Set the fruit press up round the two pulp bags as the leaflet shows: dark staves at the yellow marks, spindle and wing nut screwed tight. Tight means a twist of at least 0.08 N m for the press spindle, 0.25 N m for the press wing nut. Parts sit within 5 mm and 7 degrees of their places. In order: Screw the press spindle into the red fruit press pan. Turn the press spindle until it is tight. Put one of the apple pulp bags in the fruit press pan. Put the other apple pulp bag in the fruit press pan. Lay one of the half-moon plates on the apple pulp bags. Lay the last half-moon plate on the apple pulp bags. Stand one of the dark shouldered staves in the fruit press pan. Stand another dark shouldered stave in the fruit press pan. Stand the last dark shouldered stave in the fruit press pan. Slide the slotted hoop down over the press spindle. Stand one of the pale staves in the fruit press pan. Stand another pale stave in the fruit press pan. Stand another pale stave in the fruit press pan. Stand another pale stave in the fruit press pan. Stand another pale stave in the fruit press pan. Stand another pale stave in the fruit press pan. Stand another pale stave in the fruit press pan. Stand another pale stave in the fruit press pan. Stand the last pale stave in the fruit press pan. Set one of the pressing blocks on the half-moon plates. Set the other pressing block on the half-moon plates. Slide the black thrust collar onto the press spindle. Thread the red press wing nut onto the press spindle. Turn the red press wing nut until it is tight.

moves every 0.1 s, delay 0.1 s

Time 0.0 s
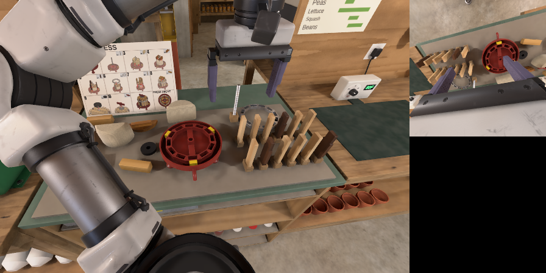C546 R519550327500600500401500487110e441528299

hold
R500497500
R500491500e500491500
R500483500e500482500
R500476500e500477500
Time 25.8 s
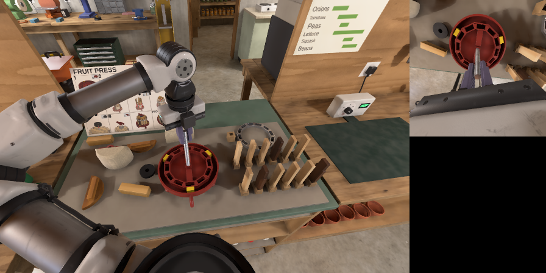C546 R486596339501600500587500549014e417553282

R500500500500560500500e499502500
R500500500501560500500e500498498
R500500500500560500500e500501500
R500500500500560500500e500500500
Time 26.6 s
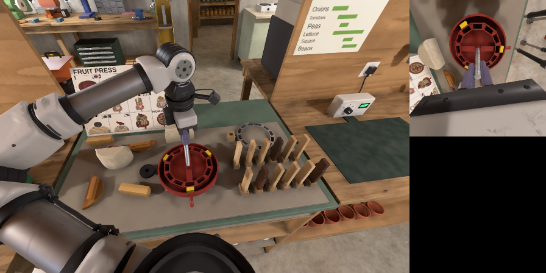C546 R486596339501600500535500406014e417554283

R500500499500560500500e500501500
R500500499500559500500e500497498
R501500499500560501500e500502502
R501500499500560500500e500500500
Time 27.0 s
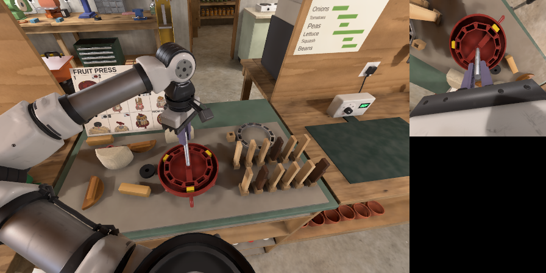C546 R486596339501600500442500418014e417554283

R500500499500560500500e500498498
R500501499500559500500e500499499
R500500499500550500500
R500500499501538500500e500505502
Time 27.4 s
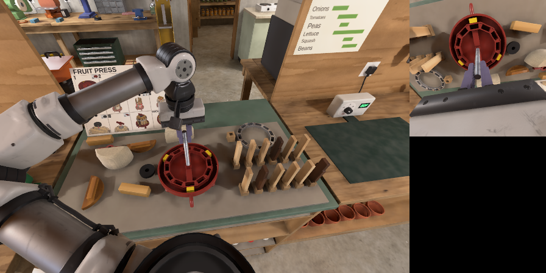C546 R486596339501600500400501491014e417554283

R500500499501522500500
R500500499501509500500e500498498
hold
hold
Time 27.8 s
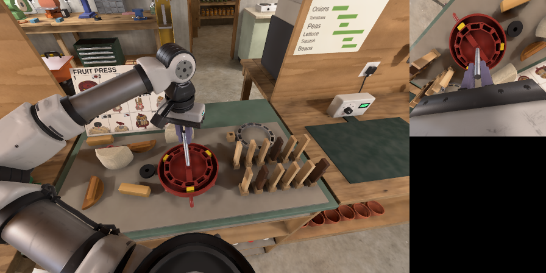C546 R486597339501600500404501527014e417555283

R500500500500500500500
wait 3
R500500500500500500510
hold
hold
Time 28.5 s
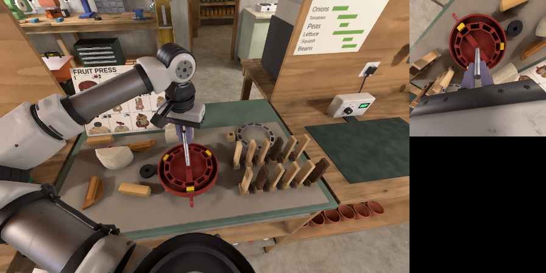C546 R486597339501600500404501528014e417555283

hold
R500500500500499500500
R500500499500484500500
R500500499500461500500
